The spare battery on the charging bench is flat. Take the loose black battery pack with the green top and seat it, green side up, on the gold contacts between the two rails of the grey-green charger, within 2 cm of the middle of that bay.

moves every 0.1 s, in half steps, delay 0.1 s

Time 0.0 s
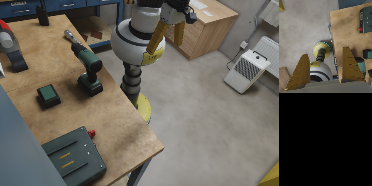C550 R536596395500600500417500445111e524491496

hold
R492500496500502500500
R480498492501504497500
R456496483501508496500
R430496475502512493500
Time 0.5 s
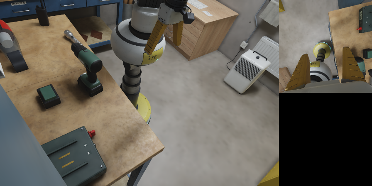C550 R534596394501600501416501446111e524491495

R407502474501514489500
R391508475500516487500
R382514480498516488500
R377518486496514487500
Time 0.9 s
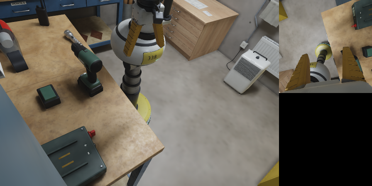C550 R514597388510599500411509455111e526491489

R379524490494512487500
R378530494491510486500
R379534496489508487500
R380536500488506489500
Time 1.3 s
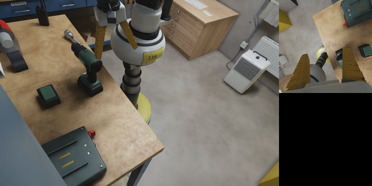C550 R490602387522597494409518462111e522491478

R379540503484502491500
R384544505482500491500
R384546505480498492500
R386550506481498494500
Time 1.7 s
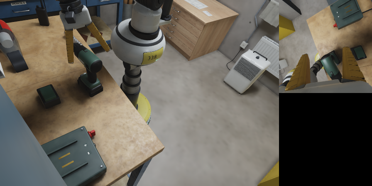C550 R465610387530594483411521461111e510494468

R389554508480496496500
R391556509478496497500
R391562509477494499500
R396566509477494501500
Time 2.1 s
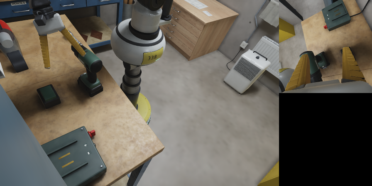C550 R442621389535588469413519455111e491501460

R400574510478492503500
R408580509480492503500
R417588509480492503500
R432592506480492504500
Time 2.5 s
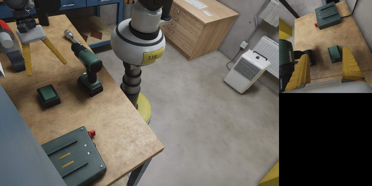C550 R422637390537583457415510448111e471514456

R455588504483490506500
R475580502487490504500
R489562499491494503500
R499540498494496502500
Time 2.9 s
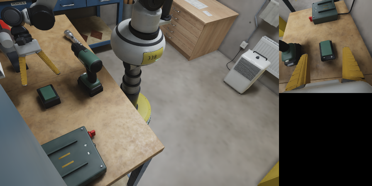C550 R414655391538578450419502441111e456530454

R504520499
hold
hold
hold
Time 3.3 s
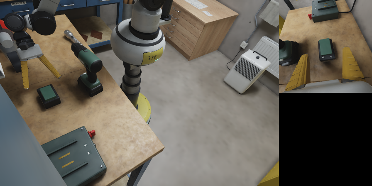C550 R414658391538577449420500440111e453535453

R504506494
R508516485501500502500
R516530473
R522540465
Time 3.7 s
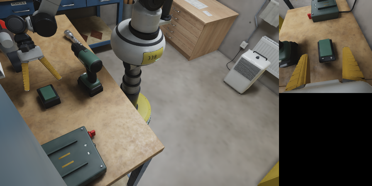C550 R415660389537578449420500440111e453535452

R523542467
R518536473502500499460
R513526483502500499460
R507516489500500500460
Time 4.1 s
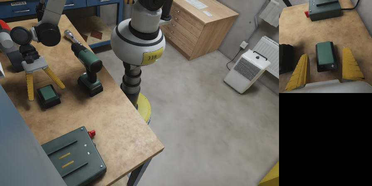C550 R419668383538578450420500440111e452541447

R503508495
R502502499500500500460
R500500500500500500480
hold
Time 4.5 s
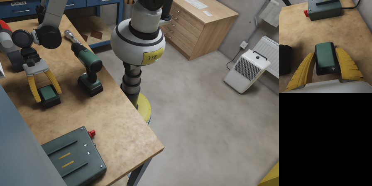C550 R420670382538578450420500440071e452542445

hold
hold
hold
hold
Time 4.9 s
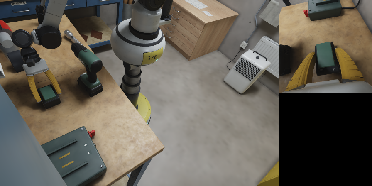C550 R420670382538578450420500440068e452542445

R501486502
R502470499500502500500
R506440492500514500500
R510416480501530502500
R525410456501546502500
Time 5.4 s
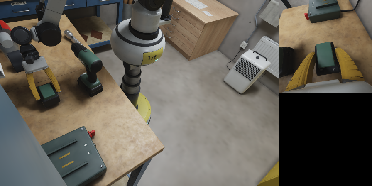C550 R420664381536578449418500443068e455537446

R540418432498556501500
R553436411498562501500
R558454401498566501500
R560470396498570501500
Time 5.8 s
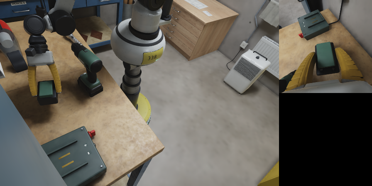C550 R427649369514579440403500476068e470521446

R560480396498570501500
R560488396498570501500
R562492395497570499500
R563496392496570501500
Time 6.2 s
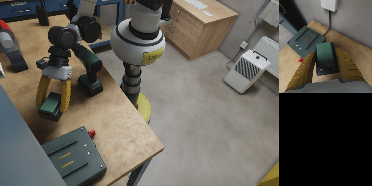C550 R439645348484579441403499525068e487515436

R565498390496568501500
R561500393498562501500
R555504399498554501500
R542512417498542501500
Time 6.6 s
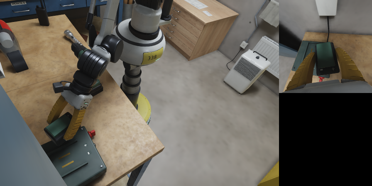C550 R451645326458578454426499567068e502520422

R530518433498532501500
R515518457498518501500
R505516477
R501508491
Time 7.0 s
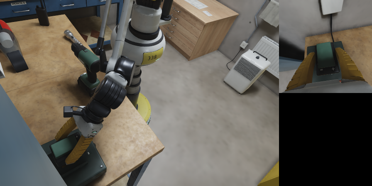C550 R458649312447578465444499583068e509530411

hold
hold
hold
hold
hold
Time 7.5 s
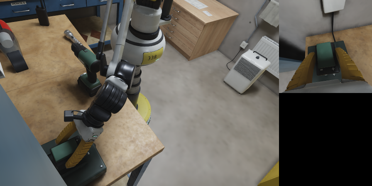C550 R458650311447577465444499583068e509532410

R496504499
R491514497
R488522496
R492524496
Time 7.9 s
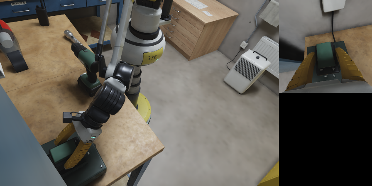C550 R456652310447577465444499583068e508533409

R498522501
R503518501
R503512501
R502504499
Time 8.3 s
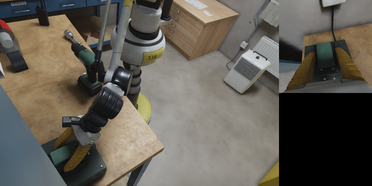C550 R456657310447577465444499583068e507537407

hold
R500500500
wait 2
R500502500502500499540
R500502500502500499540
R500500500502500499540
R500500500500500500540
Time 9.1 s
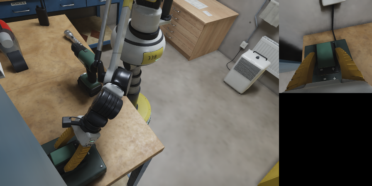C550 R456658310448578465444500583068e507538407

R500500500500500500540
R500500500500500500522
R503494503
R511486507
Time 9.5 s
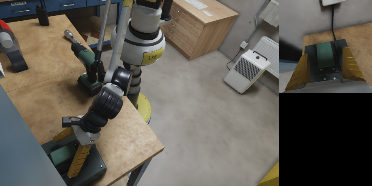C550 R456658310448577464444500583110e507537407

R519470513
R527454518
R535438524
R541424528
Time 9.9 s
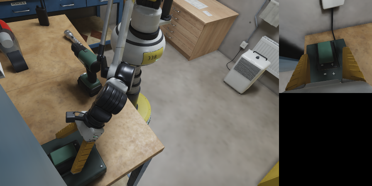C550 R459652312448578464444500583110e509532410

R543418528
R538420525
R530434520
R524446515
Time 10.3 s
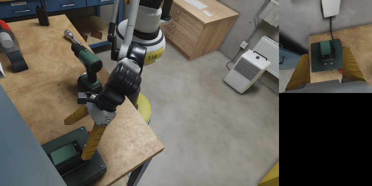C550 R467636318448578465444500583110e514519420

R516464509
R508478506
R503490503
hold
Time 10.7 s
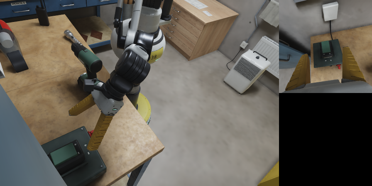C550 R471628320448578465444500583110e517513426

hold
hold
hold
hold
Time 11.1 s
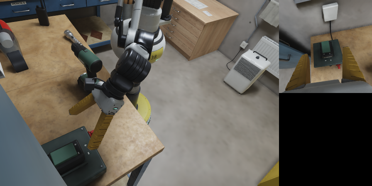C550 R471627321448578465444500583110e517513426

hold
hold
hold
hold
